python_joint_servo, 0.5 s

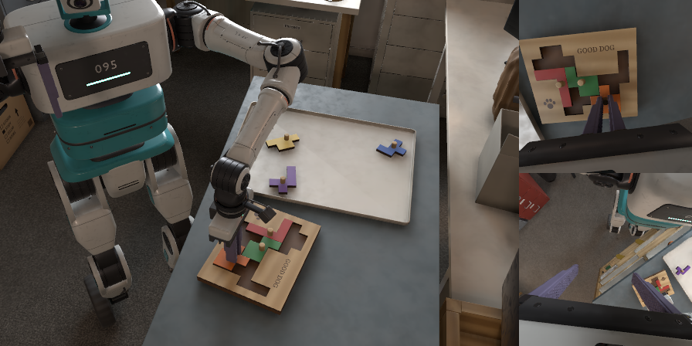R joints 160 41 -116 101 -36 106 -125, 312 -203 405, 0 0 -100, 0 100 0, 128. L joints 98 23 -109 81 -80 75 95, 522 115 41, 0 0 -100, 63 -77 0, 12. Torso joints 374. Base. Camera 1134 -173 1023, -59 34 -73, 48 87 2
right.servo_j([2.798, 0.716, -2.017, 1.761, -0.634, 1.844, -2.174])
right.gripper.move(0.128)
left.servo_j([1.709, 0.394, -1.910, 1.408, -1.395, 1.317, 1.655])
left.gripper.move(0.012)
torso.move(0.374)
base.move(0.000, 0.000, 0.000)

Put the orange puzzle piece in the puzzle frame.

left.servo_j([1.706, 0.392, -1.911, 1.409, -1.397, 1.314, 1.658])
left.gripper.move(0.023)
